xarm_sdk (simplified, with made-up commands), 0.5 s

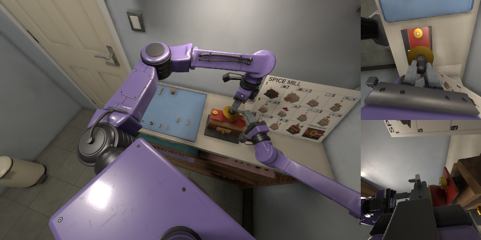R 572 14 179, 67 74 0, 0 0 -100, 7. L 547 75 217, 0 0 -100, 99 11 0, 24. Base. Head 40 58. Camera 103 44 663, 41 34 -85, 64 -77 0
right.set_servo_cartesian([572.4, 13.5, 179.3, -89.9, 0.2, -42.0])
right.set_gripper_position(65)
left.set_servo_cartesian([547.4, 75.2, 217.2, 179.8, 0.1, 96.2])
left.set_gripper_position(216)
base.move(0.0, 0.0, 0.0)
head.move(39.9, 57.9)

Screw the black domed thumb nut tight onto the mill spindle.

right.set_servo_cartesian([572.6, 13.9, 179.2, -89.9, 0.2, -41.9])
right.set_gripper_position(0)
left.set_servo_cartesian([547.6, 75.0, 214.0, 179.9, -0.1, 20.6])
left.set_gripper_position(0)
